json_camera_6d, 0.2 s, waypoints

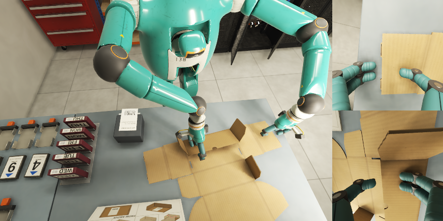R 133 174 695, 13 81 58, -23 -54 81, 45, tips 0 -31 129, 12 31 131, -12 31 131. L 490 108 758, -6 56 83, -97 17 -19, 45, tips 0 32 130, 12 -30 130, -12 -30 130. Base. Camera 717, -3 -53 -85
{"right": {"position": [0.133, 0.174, 0.695], "rotation": [-0.965, 0.234, -0.114, -0.227, -0.543, 0.808], "gripper": 0.045, "thumb": [0.000, -0.031, 0.129], "index": [0.012, 0.031, 0.131], "middle": [-0.012, 0.031, 0.131]}, "left": {"position": [0.490, 0.108, 0.758], "rotation": [0.242, 0.812, -0.531, -0.968, 0.166, -0.186], "gripper": 0.045, "thumb": [0.000, 0.032, 0.130], "index": [0.012, -0.030, 0.130], "middle": [-0.012, -0.030, 0.130]}, "base": [0.000, 0.000, 0.000]}

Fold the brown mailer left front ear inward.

{"right": {"position": [0.133, 0.178, 0.701], "rotation": [-0.965, 0.235, -0.115, -0.228, -0.541, 0.810], "gripper": 0.051, "thumb": [0.000, -0.032, 0.129], "index": [0.012, 0.037, 0.134], "middle": [-0.012, 0.035, 0.133]}, "left": {"position": [0.489, 0.113, 0.765], "rotation": [0.240, 0.815, -0.528, -0.968, 0.158, -0.196], "gripper": 0.047, "thumb": [0.000, 0.031, 0.129], "index": [0.012, -0.033, 0.133], "middle": [-0.012, -0.032, 0.133]}, "base": [0.000, 0.000, 0.000]}
